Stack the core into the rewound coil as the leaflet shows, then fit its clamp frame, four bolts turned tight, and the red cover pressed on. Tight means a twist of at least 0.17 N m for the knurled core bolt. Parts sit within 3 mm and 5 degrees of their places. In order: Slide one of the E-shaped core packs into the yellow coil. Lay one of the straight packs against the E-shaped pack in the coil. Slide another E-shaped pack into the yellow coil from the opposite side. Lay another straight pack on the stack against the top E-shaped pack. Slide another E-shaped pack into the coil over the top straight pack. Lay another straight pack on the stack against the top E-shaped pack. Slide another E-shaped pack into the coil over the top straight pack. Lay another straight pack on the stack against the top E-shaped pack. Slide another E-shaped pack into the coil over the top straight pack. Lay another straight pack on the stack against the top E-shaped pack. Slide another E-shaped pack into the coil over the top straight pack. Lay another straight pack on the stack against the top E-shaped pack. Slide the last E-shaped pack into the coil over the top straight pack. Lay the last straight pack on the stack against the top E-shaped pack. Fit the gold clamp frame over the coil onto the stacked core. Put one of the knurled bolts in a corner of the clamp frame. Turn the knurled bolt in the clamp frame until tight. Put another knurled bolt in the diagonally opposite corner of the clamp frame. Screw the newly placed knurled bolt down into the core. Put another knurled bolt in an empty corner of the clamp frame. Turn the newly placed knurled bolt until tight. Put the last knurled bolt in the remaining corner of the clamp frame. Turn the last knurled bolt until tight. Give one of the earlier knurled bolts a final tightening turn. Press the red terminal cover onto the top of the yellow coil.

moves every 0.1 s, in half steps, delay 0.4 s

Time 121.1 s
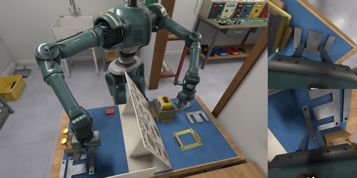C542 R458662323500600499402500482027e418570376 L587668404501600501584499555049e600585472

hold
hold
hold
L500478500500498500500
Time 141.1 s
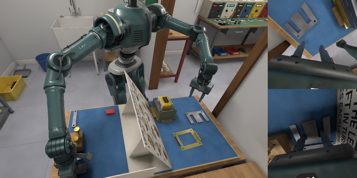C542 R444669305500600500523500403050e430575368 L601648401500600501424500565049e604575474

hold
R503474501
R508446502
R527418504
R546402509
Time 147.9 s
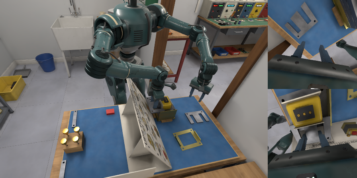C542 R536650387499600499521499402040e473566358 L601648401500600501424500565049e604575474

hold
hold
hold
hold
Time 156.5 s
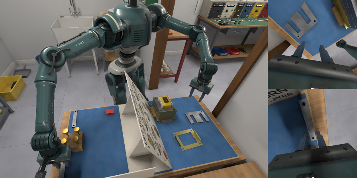C542 R430669310500600500402500480029e423572372 L601648401500600501424500565049e604575474

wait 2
R501474502503502501500
R506446506507504500500
R520424516523514502500
R536416527537520505500
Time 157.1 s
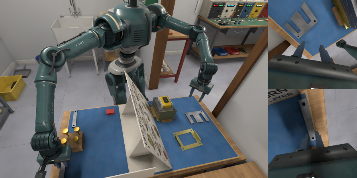C542 R430669310500600500402500480020e423572372 L601648401500600501424500565049e604575474

R555424527529514505500
R564436523513502501500
R555438512500494500500
R543430496494490499500
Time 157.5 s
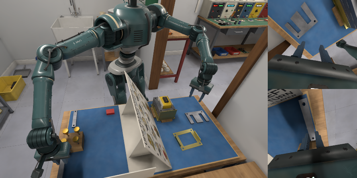C542 R432657312499599511401501487020e422570373 L601648401500600501424500565049e604575474

R533414477491488496500
R530400465488486496500
R537402469487484499500
R552408481489482498500
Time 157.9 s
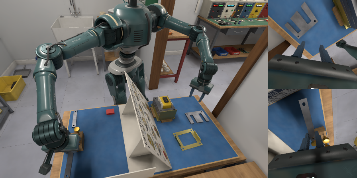C542 R444642315497598519401500488020e420568374 L601648401500600501424500565049e604575474

R575420499489478498500
R592434517491478496500
R600444534492480498500
R603452546493486497500
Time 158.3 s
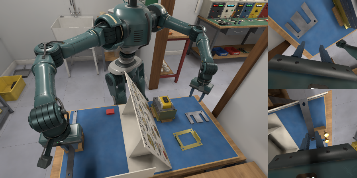C542 R452622309498599510403500477020e422566372 L601648401500600501424500565049e604575474

R600458557496492498500
R600460564498498497500e523482488
R595462570499504498500e526478488
R593466576499506498500
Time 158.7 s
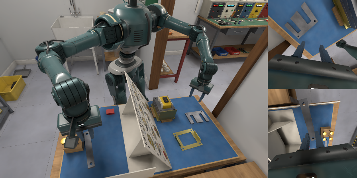C542 R472608314498600502407499463020e426564370 L601648401500600501424500565049e604575474

R594478580499506498500
R595494582500506500500
R589514583500504500500
R584532584
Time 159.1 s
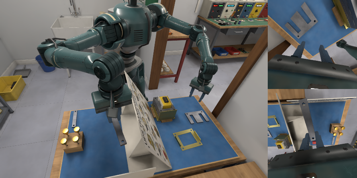C542 R493599328500600500407500462020e431561367 L601648401500600501424499565049e604575474

R578542585
R573548589500502500500e554492484
R570550591e560492486
R568550592499504498500e567500486
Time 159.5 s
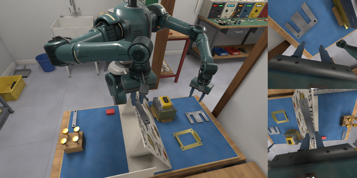C542 R512600346500600499406500465020e441559363 L601648401500600501424500565049e604575474

R566550593e575506488
R566552593502502499500e587506492
R567552590502504499500e593506497
R566552588e600508505
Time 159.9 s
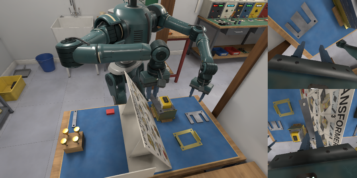C542 R528610365499600499406499466020e455558360 L601648401500600501424500565049e604575474

R563556588500504500500
R562562586500506500500
R560566583499508498500
R554568577499508498500
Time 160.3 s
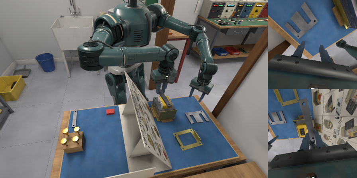C542 R542622386500600500405500469020e475559359 L601648401500600501424500565049e604575474

R542564559499510498500
R526556538500510500500
R515540519502508499500
R505526508
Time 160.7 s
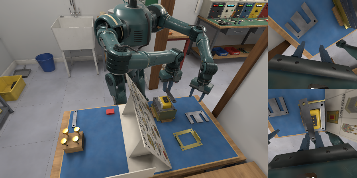C542 R555636404500600499404500473020e497566364 L601648401500600501424500565049e604575474

R501512502499502498500
hold
hold
hold
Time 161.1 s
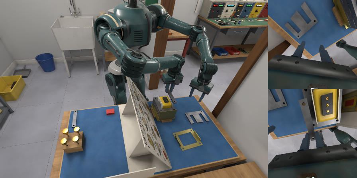C542 R561646412500600500402500479020e503572367 L601648401500600501424500565049e604575474

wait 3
R493502497
R487506494499500503500
R484512494
R490514495
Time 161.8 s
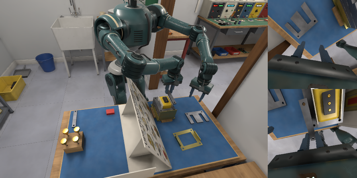C542 R561647412501600500402501479020e503572367 L601648401500600501424500565049e604575474

R495512496
R498510497
hold
hold
